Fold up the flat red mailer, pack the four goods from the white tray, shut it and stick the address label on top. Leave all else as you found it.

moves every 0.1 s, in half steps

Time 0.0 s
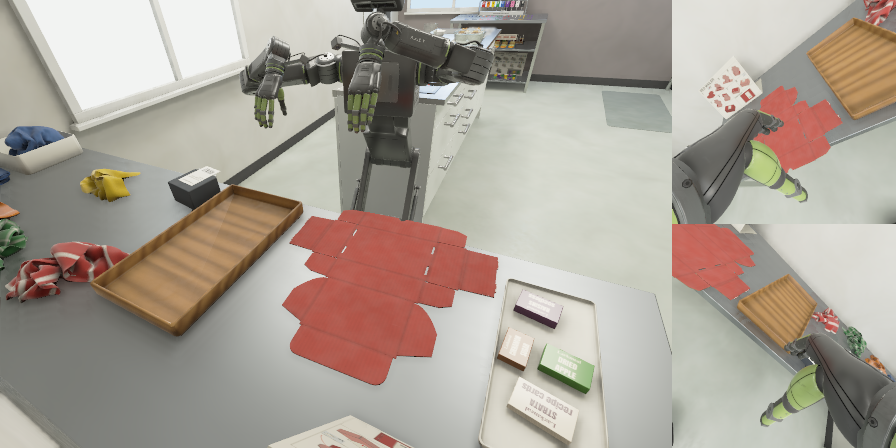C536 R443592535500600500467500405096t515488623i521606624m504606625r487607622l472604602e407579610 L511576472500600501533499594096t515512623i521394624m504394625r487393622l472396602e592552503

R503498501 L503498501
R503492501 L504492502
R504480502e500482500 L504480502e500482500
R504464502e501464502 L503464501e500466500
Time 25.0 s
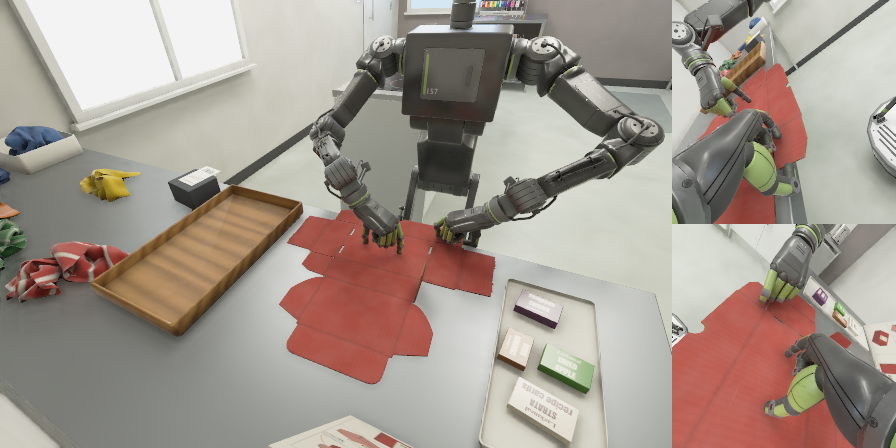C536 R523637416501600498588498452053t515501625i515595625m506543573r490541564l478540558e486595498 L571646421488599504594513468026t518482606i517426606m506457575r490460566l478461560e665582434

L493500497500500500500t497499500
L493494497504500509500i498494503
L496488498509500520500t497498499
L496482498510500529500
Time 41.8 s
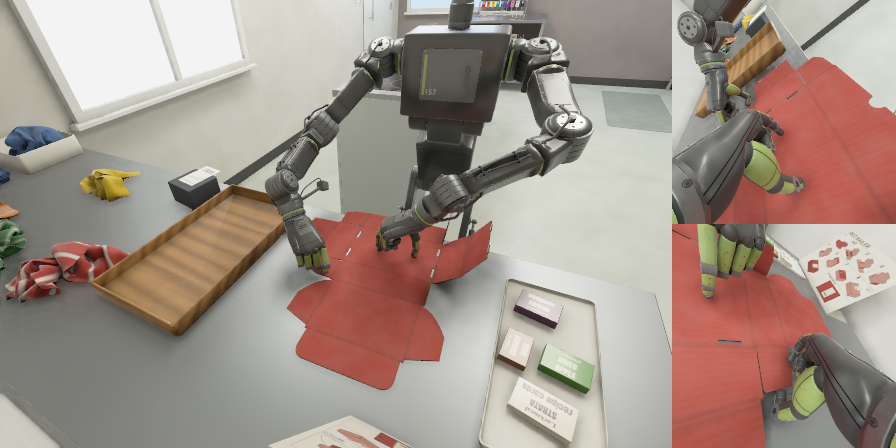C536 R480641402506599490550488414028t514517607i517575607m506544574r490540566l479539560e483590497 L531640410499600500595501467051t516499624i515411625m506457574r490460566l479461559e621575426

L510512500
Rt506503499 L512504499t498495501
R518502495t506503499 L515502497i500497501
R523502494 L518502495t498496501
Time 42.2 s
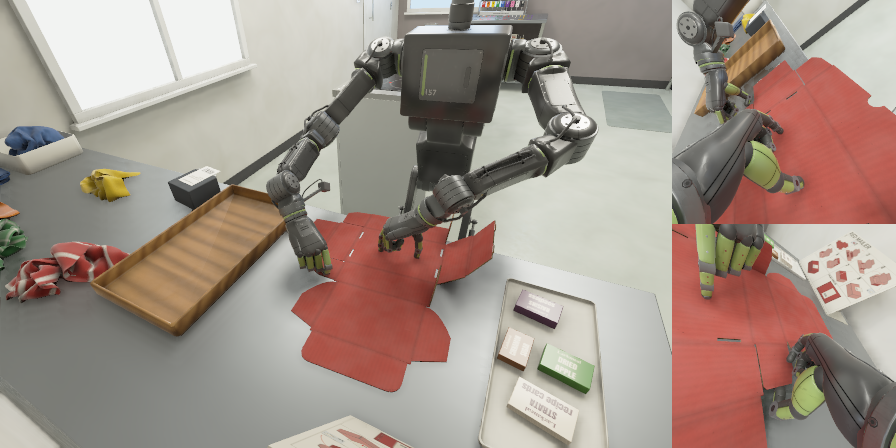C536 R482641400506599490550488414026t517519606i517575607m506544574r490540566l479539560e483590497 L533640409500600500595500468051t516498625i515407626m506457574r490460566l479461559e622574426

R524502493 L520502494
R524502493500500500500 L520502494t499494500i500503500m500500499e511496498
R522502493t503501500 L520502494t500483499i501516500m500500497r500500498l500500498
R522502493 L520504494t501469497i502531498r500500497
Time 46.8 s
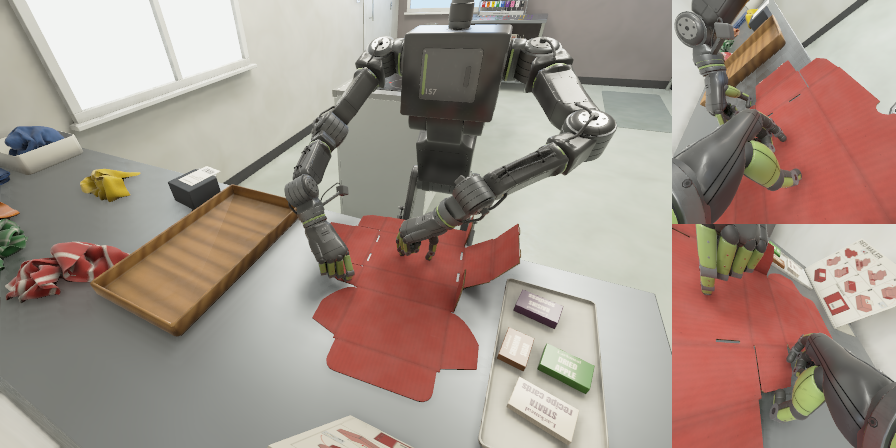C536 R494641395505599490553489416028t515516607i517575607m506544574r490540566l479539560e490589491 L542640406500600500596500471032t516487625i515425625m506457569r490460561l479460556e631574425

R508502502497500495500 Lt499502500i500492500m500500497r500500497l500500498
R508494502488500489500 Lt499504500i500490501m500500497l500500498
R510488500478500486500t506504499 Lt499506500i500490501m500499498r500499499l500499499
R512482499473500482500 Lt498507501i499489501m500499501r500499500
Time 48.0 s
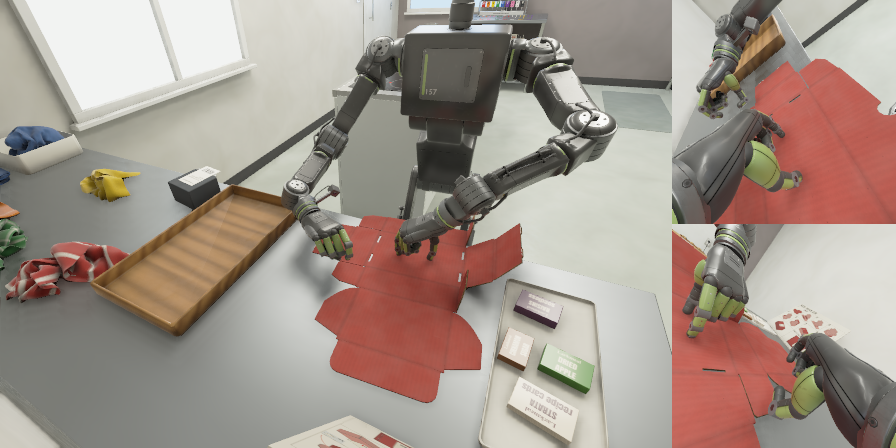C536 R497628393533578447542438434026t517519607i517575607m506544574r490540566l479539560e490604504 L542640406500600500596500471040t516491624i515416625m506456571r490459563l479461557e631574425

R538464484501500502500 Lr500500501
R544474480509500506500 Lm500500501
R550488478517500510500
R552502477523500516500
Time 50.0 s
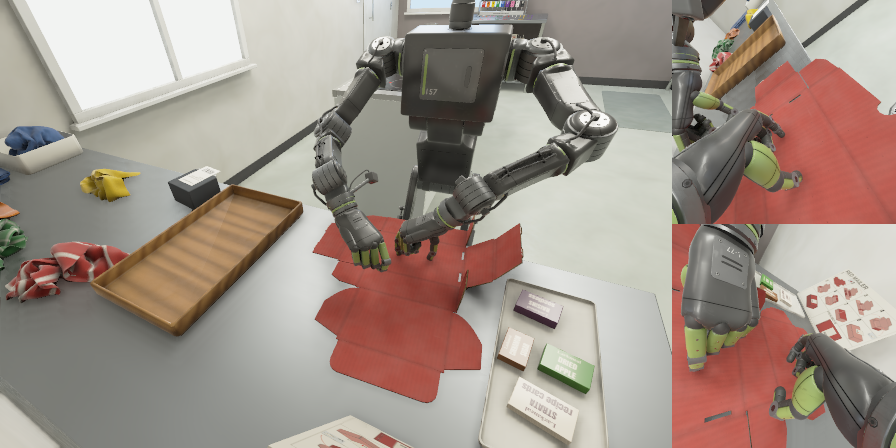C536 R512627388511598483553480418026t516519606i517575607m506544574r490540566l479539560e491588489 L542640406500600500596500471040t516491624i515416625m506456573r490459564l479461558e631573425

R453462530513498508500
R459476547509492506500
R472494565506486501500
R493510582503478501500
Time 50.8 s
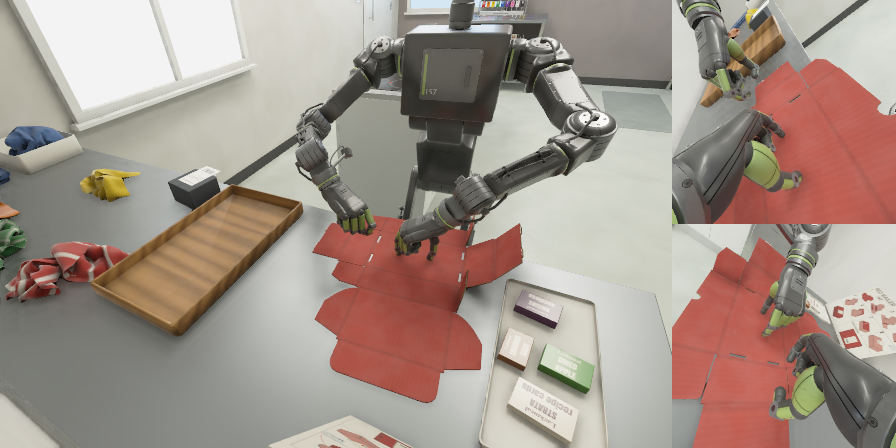C536 R506627419508599491574488434026t516519606i517575607m506544574r490540566l479539560e475592510 L542640406500600500596500471040t516491624i515416625m506456573r490459564l479461558e631574425

R527526597502468499500
R525528590501472497500
R522532579501476497500
R518538555502482499500
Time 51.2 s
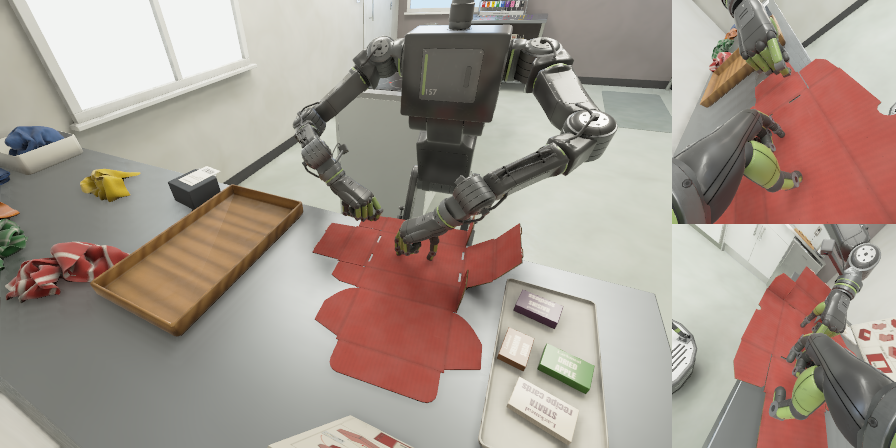C536 R512633439510599493586488451026t516519606i517575607m506544574r490540566l479539560e471596524 L542640406500600500596500471040t516491624i515416625m506456573r490459564l479461558e631574425

R514542534502488499500
R508540516
R508534504
R511518498
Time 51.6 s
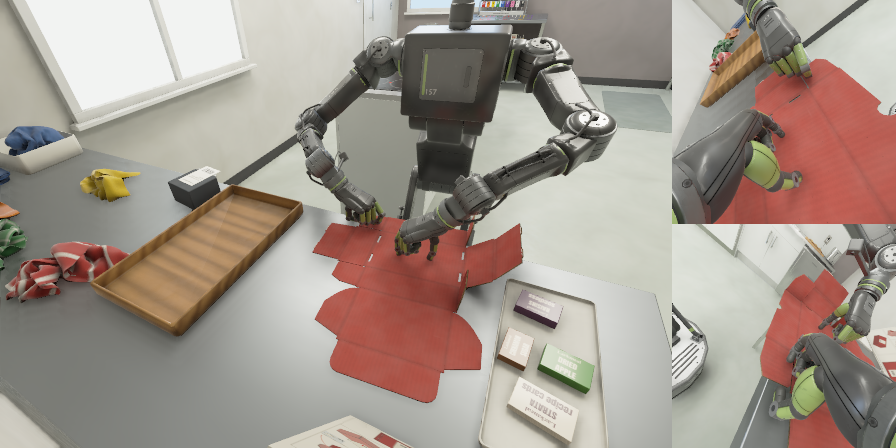C536 R514642444511599494589488456026t516519606i517575607m506544574r490540566l479539560e472599528 L542640406500600500596500471040t516491624i515416625m506456573r490459564l479461558e631574425

R514506495
R517506493
R517504493
Rt501500501
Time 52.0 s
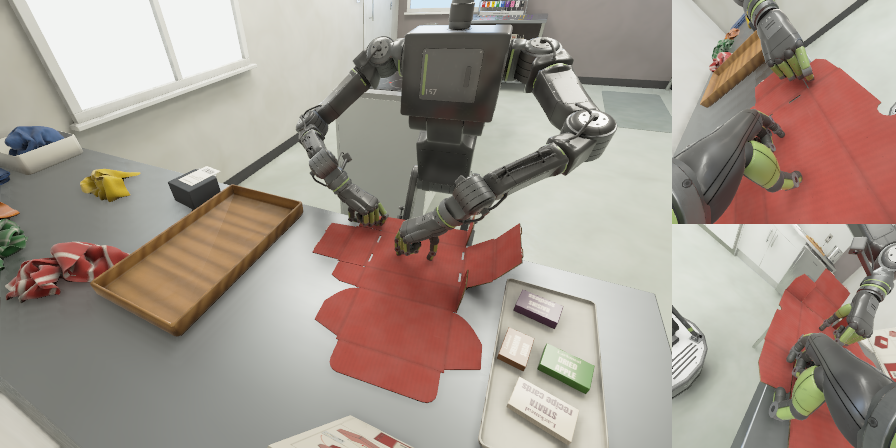C536 R515641443510599494589488455027t516518606i517575607m506544574r490540566l479539560e473599526 L542640406500600500596500471040t516491624i515416625m506456573r490459564l479461558e631574425

hold
R508506497
hold
R506500498 L509518503
R506484498t500502500 L509494503
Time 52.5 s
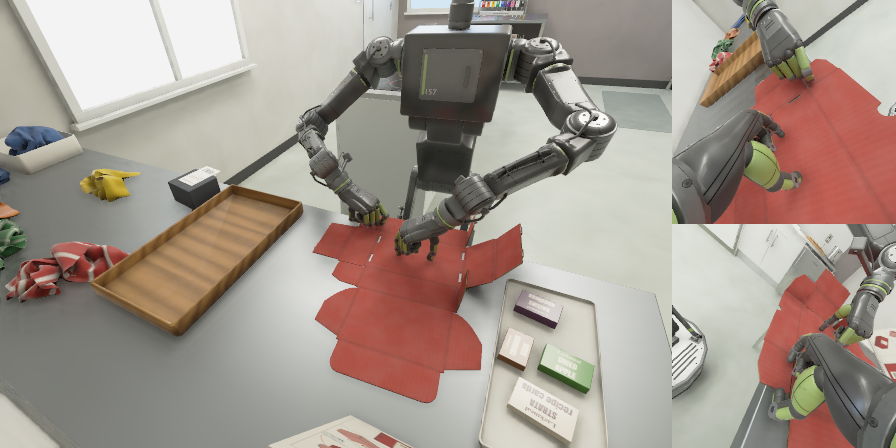C536 R516641443510599495589488456027t517517607i517575607m506544574r490540566l479539560e473599526 L542640406500600500596500471043t516493624i515414625m506456573r490459564l479461558e631574425

R504470499 L512468504t499502500i500499499
R495472503 L516452499t500494500i501506499m500500499r500500499l500500499
R490488510500498500500 L522460497498498501500t501488500i501512499m500500497r500500497l500500497e520476494
R494506509t500499500 L517490500t500502499i500497499m500500502r500501502l500500502e511490498
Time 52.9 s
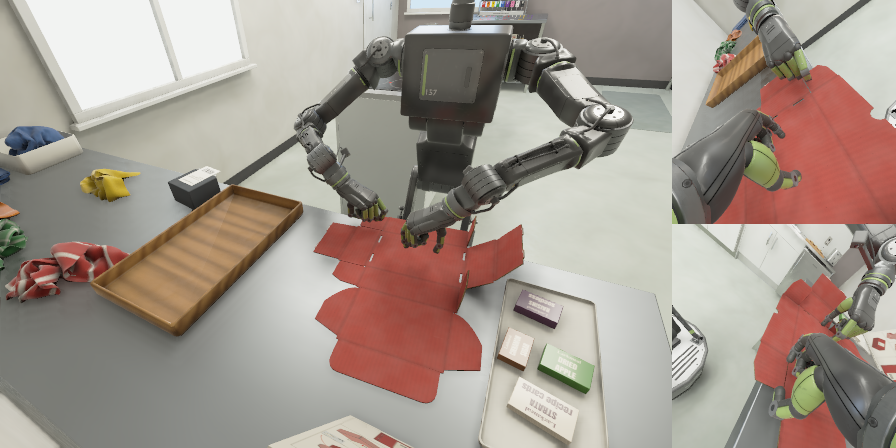C536 R515638443511599495589488456025t517519607i517575607m506544574r490540566l479539560e472597527 L546633405500600500596500472034t516487624i516420624m506456571r490459563l479461557e636570424

R496518505 L509516499r500500502l500500502
R498526501 L506534498t496508498i499491499l500500502
R503522501 L502536499t499505500i499495502r500500501l500500501
R504512502 L501534502i500497502
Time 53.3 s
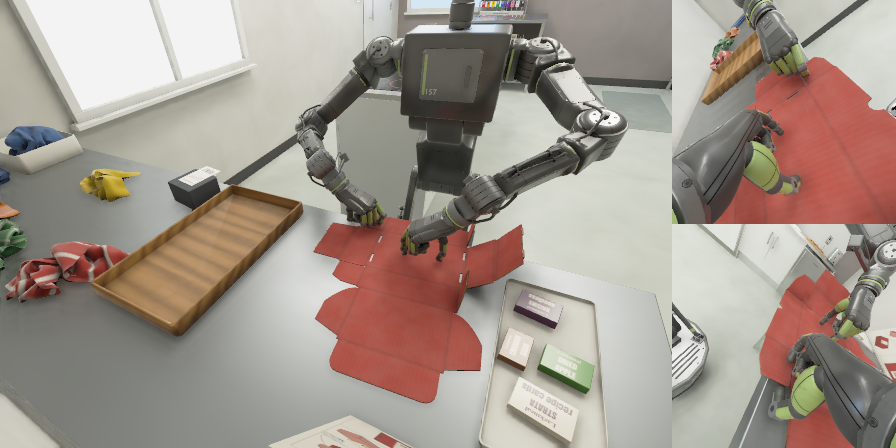C536 R514641443511599495589488456026t517518606i517575607m506544574r490540566l479539560e472599527 L546640405500600500596500472048t513496623i515410625m506456574r491460566l478461559e635573424

R506508501t499500500 L501526502t502502501
R509508499 L504522502
R514506495 Lt502500501i500497500
R517506493 L506522501
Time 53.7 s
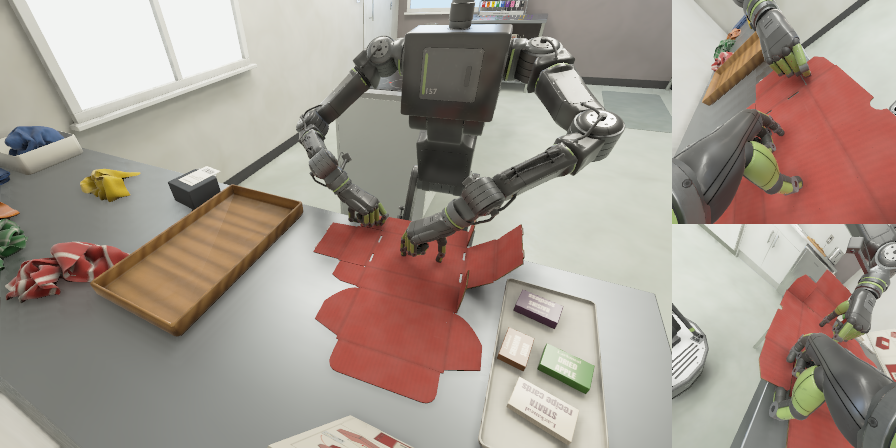C536 R516642443510599495589489456026t516518606i517575607m506544574r490540566l479539560e473599526 L546640405499600499596501472048t514497624i515412626m506456574r491460566l478461560e635574425

R515506494 Li500496500
R511506498 Li499495500
Rt500501500
R509506499t500502500 Li499493499
hold
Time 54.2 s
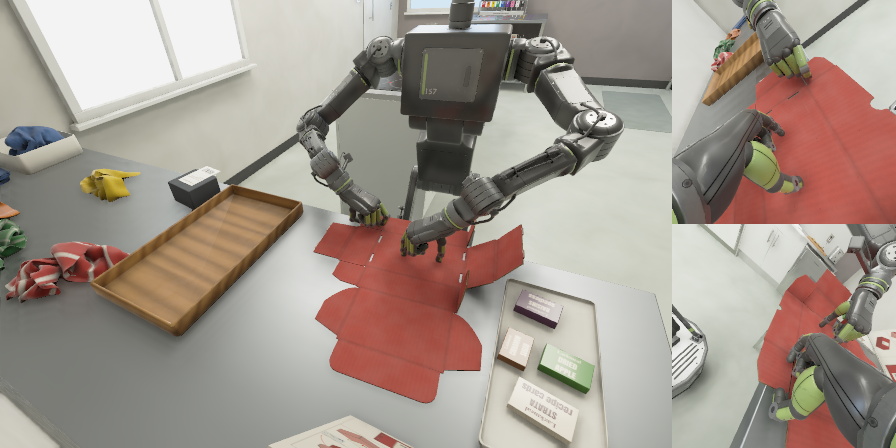C536 R516641443510599495589489456027t516517607i517575607m506544574r490540566l479539560e473599525 L546640405499600500596501472049t515497624i515412626m506456574r491460566l478461560e634574425

Li499493499
R509502499 L508524502i500499500
R506498498498502497500t500503500 L508526502t501498501
R506492498493502486500 Li499500500
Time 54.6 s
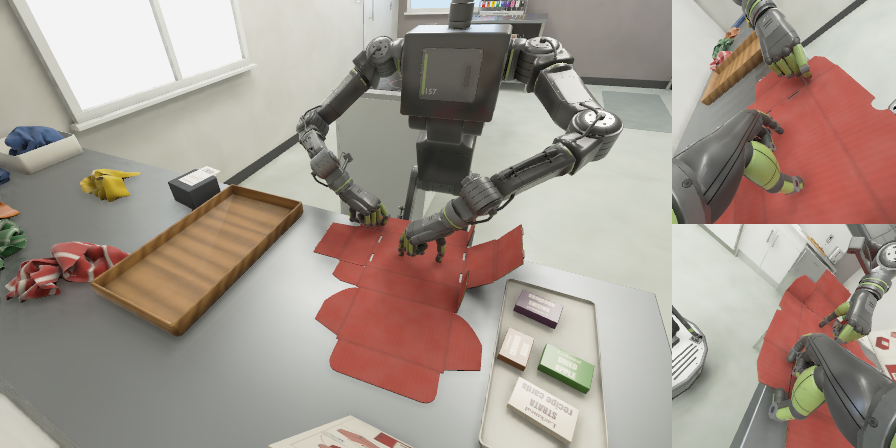C536 R516641443511599494589488456027t516517607i517575607m506544574r490540566l479539560e473599526 L545640405500600499596500472052t515499624i515408625m506456574r491460566l478461560e634574425

R506486498489500476500
R504480499484500470500t500504499 Lt500495500i500505500m500500499
R507478500485500467500t500504498 Lt500488500i500511501m500500497r499500498l501499498
R507478500485500467500t500505498 Lt501481500i501518501r500500497
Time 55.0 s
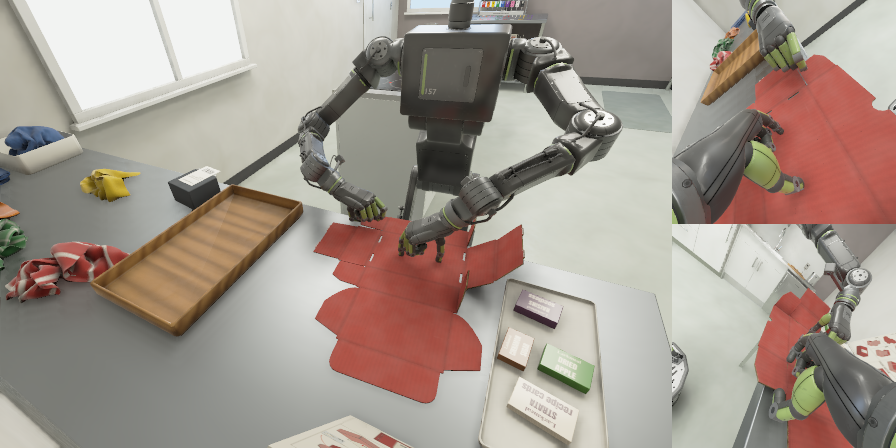C536 R516638443530594484584466458028t516517607i517575607m506544574r490540566l479539560e474602531 L545640405500600499596500472052t515500624i515409625m506456573r490460566l479461559e634574425

R509478499482500466500t500505498 Li501518500m500500497l501500497
R508476497482500466500 Lt501484500i501514500m500500497r500500497l501500497
R509474496484498470500 Lt501488500i501509500m500500497r500500497
R517470493490498478500t499504499 Lt501492500i501503500m500500497l500500498
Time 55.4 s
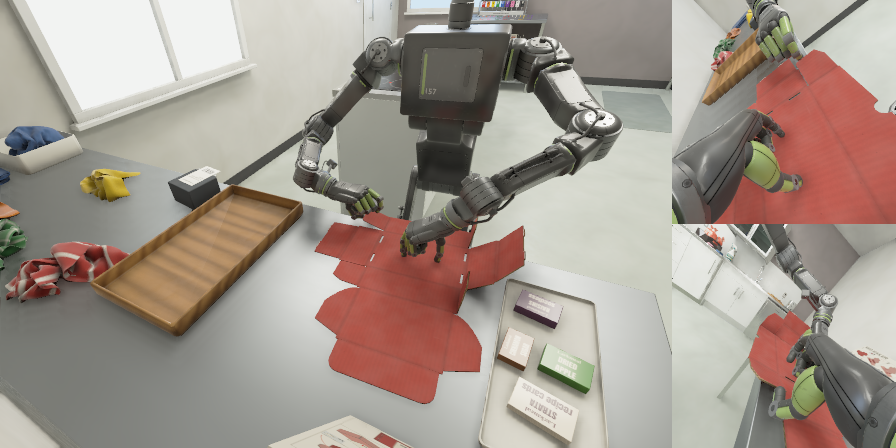C536 R517632442551582474573443464026t517519606i517575607m506544574r490540566l479539560e478606535 L545640405499600499596500472045t514495624i515415626m506456569r490460562l479460556e634574425

R525468490494500487500e502504496 L511528502502500499500t501496500i500501500m500500497r500500497l500500498
R532468486 Lt501498500i500499500m500500497r500499498
R530474487t499501500 Lt501499500i500498500m500500499l500499499
R520486491 Lt501500500i500497500m500500501r499499501l500499501
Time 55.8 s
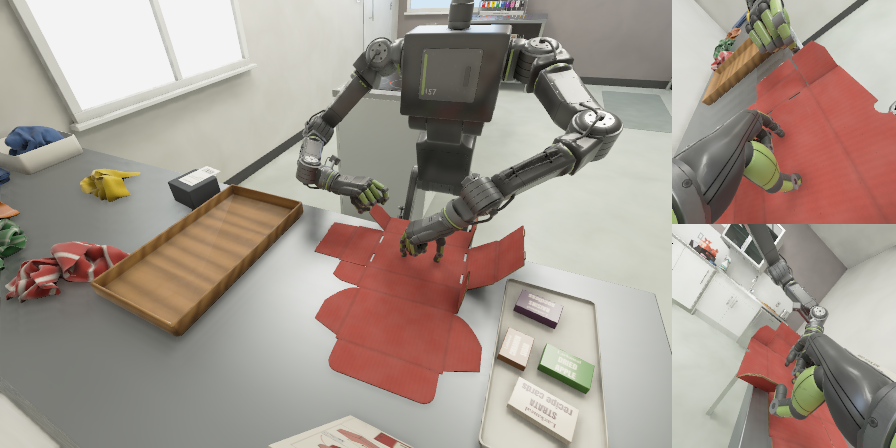C536 R522625441555578471570438465023t516522605i517575607m506544574r490540566l479539560e477606534 L545640405499600499596500472043t514493624i515414625m506456566r491459559l479460554e634574425

Rt499499501 L509526503t501501500m500500503r499499502l500500502
Rt500498501 Li500497500m500500503r500500503
Rt499497502 Lt501503501m500500503l500501502
R509500496t499497502 Lm500500503r500500502l500501502
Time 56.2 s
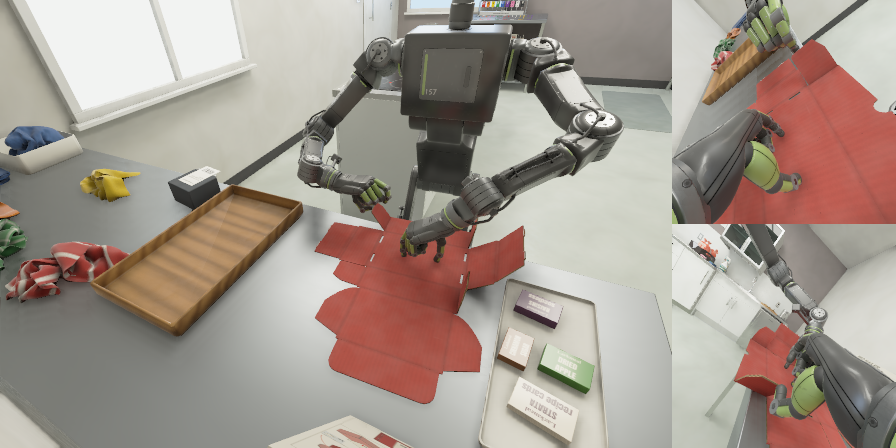C536 R522624440555578471570438465023t516521605i517575607m506544574r490540566l479539560e477606533 L545640405499600499596501472043t514493624i515414625m506456569r490459562l479460556e634574425

R528492488500502500500t499497502 Lr500500502
R544490480502502503500t499497502 Lm500500502
R555500475510500515500 Li500496500l501500501
R557512474514500524500t499494502 Lr500500501
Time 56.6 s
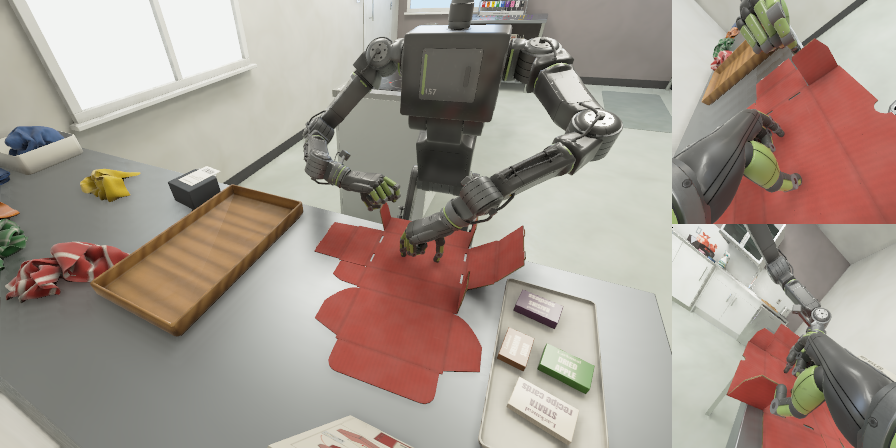C536 R529623438551582474573443463024t516520607i517575607m506544574r490540566l479539560e478606529 L545640405500600499596500472044t514494625i515414625m506456572r490459564l478461558e634574425

R554514476514500527500 Lm500500501
R549514479514500527500
R547520480515500529500t501499500e505480446
R545524481512500528500t501500500
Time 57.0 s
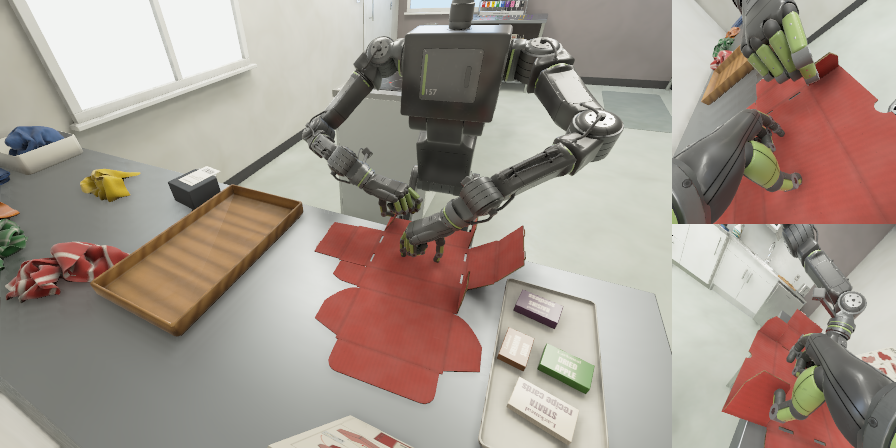C536 R540628433533593484583463457029t515516607i517575607m506544574r490540566l479539560e479602518 L545640405500600499596500472044t515493625i515414625m506456573r490459564l479461558e634574425

R539530483511500527500t501501500
R534534486509500520500t501502499
R529540490505500511500
R520540494t501502499
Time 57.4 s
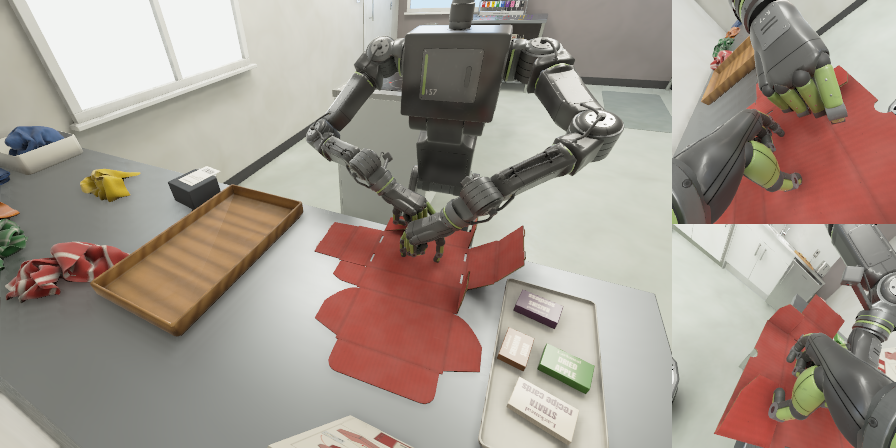C536 R547636430518598490587479455027t516517607i517575607m506544574r490540566l479539560e483602510 L545640405500600499596500472043t515493625i515413625m506456573r490459564l479461558e634574425

R509522496
R500500500
R492480506
R480460509
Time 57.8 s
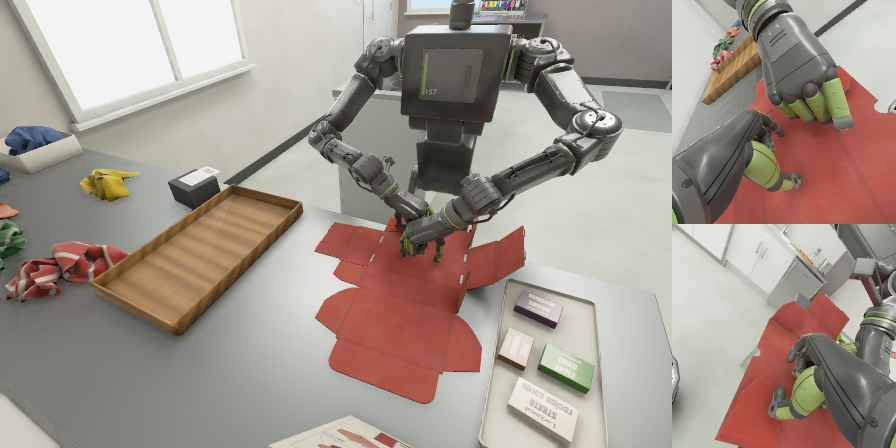C536 R547636430518598490587480455026t517519606i517575607m506544574r490540566l479539560e484602510 L545640405500600499596500472044t515493625i515413625m506456573r490459564l479461558e634574425

R467454512t499501500
R461462517t499500500
R455470519
R450474519503500501500
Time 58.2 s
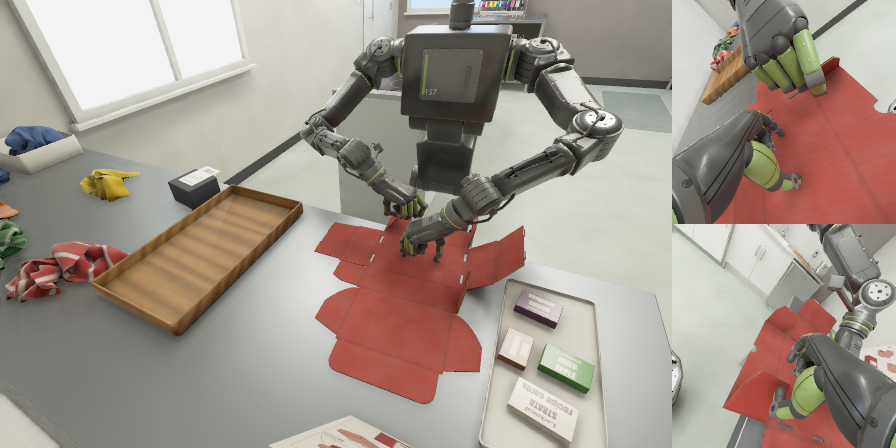C536 R539628434518598490587479456026t516519606i517575607m506544574r490540566l479539560e478598514 L545640405500600499596500472044t515493625i515413625m506456573r490459564l479461558e634574425

R446466517506502508500
R443460512506504513500
R438470498507508510500
R435484479503512505500
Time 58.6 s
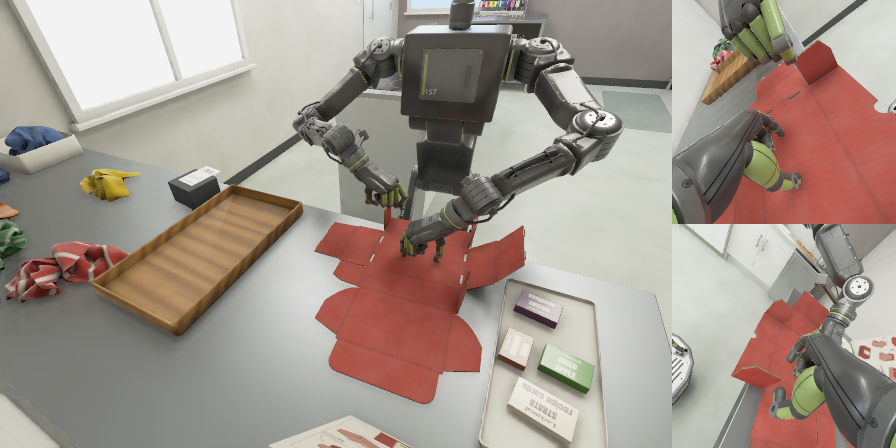C536 R525621436511599493587487452026t516519606i517575607m506544574r490540566l479539560e472592516 L545640405500600499596500472044t514493625i515413625m506456573r490459564l479461558e634574425

R436494452501520502500
R440502432501526502500
R443504420501528502500
R444506417501530502500e516484456
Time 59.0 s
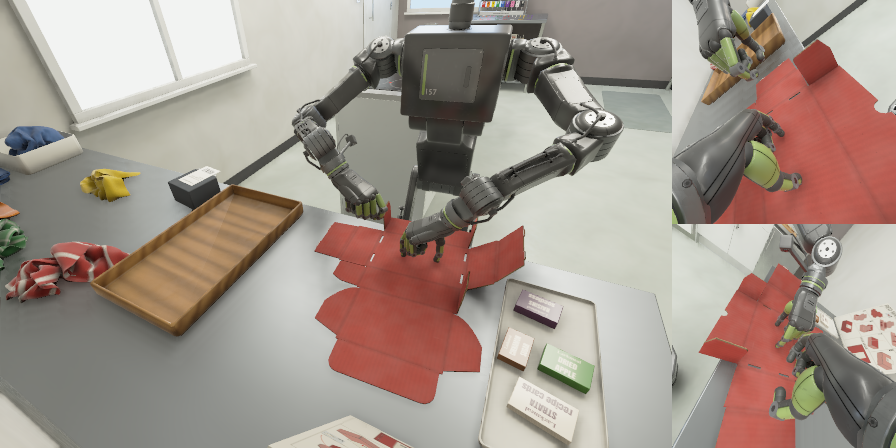C536 R511621422510599493577488437026t516519606i517575607m506544574r490540566l479539560e473590511 L545640405500600499596500472044t515493625i515414625m506456573r490459564l479461558e634574425

R446506416499530503500e517482454
R447506418498530501500e522484451
R449512421498528501500
R455522429499524503500
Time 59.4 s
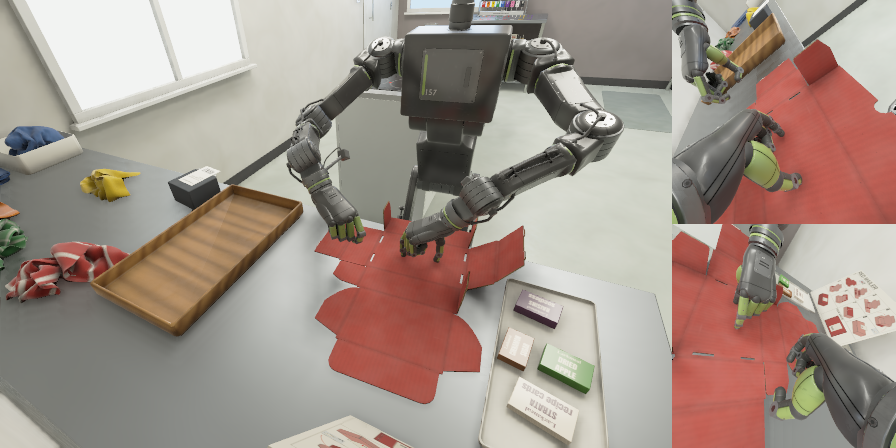C536 R499623404508599491561488421026t516519606i517575607m506544574r490540566l479539560e478586500 L545640405500600499596500472044t515493625i515414625m506456573r490459564l479461558e634574425

R467538448499518503500
R479554466497512502500
R493562483497506502500
R501562494
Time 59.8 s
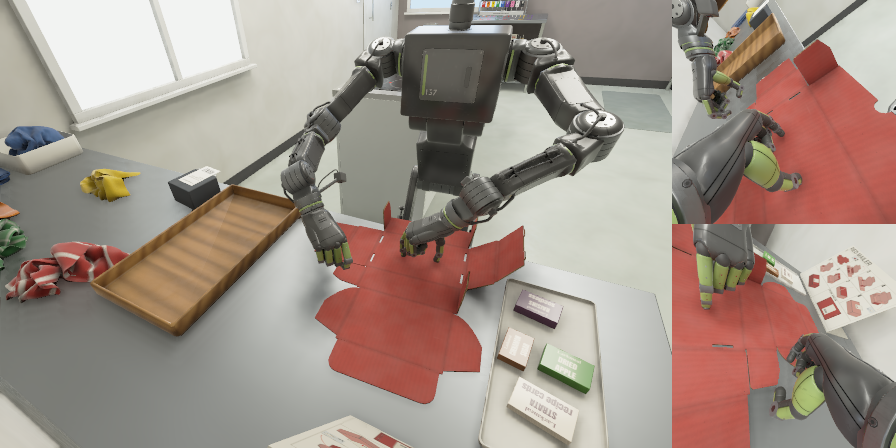C536 R493634395507599490553488416026t516519606i517575607m506544574r490540566l479539560e485587493 L545640405500600499596500472044t515493625i515414625m506456573r490459564l479461558e634574425

R503550498
R507536500
R511518498
R514508495
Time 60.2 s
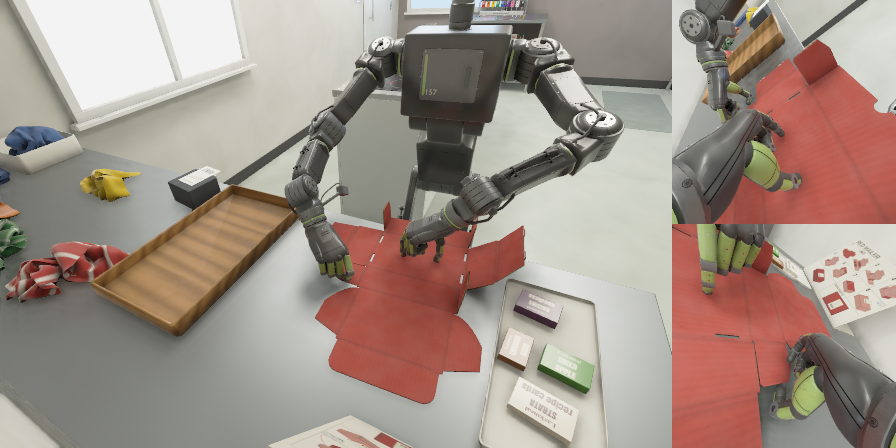C536 R494641395506599489552488416026t516519606i517575607m506544574r490540566l479539560e488589492 L545640405500600499596500472044t514493625i515413625m506456573r490459564l479461558e634574425

R518508495
R517506496
Rt502500500
hold
